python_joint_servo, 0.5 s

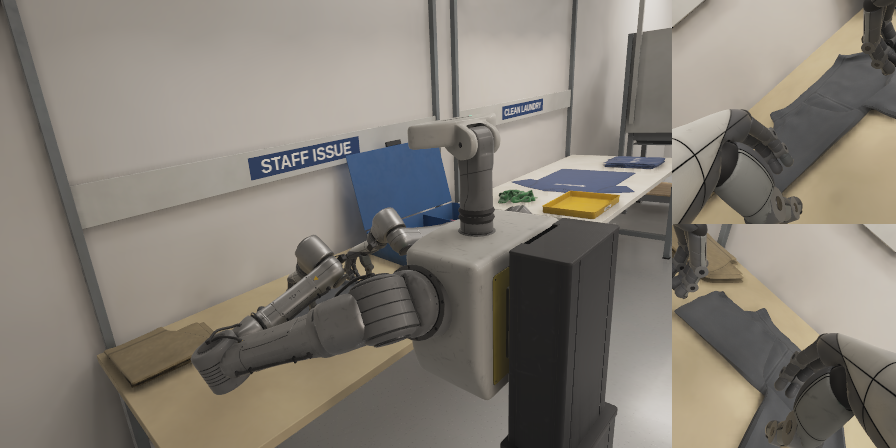R joints 51 54 -53 136 39 -90 72, 571 -143 964, 4 0 -100, 98 18 4, 35, tips 14 25 134, 25 77 135, 7 76 135, -12 77 131. L joints 55 40 -56 131 35 -99 75, 571 68 963, 3 -1 -100, -98 17 -3, 36, tips 14 -25 134, 25 -77 136, 7 -77 135, -12 -77 132. Torso joints 689. Base. Camera -383 712 1549, 74 -61 -29, -65 -75 -11
right.servo_j([0.896, 0.949, -0.930, 2.373, 0.675, -1.564, 1.254])
right.gripper.move(0.035)
right.move_thumb(0.014, 0.025, 0.134)
right.move_index(0.025, 0.077, 0.135)
right.move_middle(0.007, 0.076, 0.135)
right.move_ring(-0.012, 0.077, 0.131)
left.servo_j([0.964, 0.695, -0.972, 2.294, 0.602, -1.735, 1.303])
left.gripper.move(0.036)
left.move_thumb(0.014, -0.025, 0.134)
left.move_index(0.025, -0.077, 0.136)
left.move_middle(0.007, -0.077, 0.135)
left.move_ring(-0.012, -0.077, 0.132)
torso.move(0.689)
base.move(0.000, 0.000, 0.000)

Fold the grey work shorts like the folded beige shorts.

right.servo_j([0.895, 0.950, -0.930, 2.373, 0.675, -1.563, 1.254])
right.move_thumb(0.014, 0.026, 0.134)
left.servo_j([0.964, 0.694, -0.972, 2.293, 0.602, -1.735, 1.303])
left.gripper.move(0.035)
left.move_index(0.025, -0.076, 0.136)
left.move_ring(-0.012, -0.077, 0.131)
base.move(0.002, -0.099, 0.002)
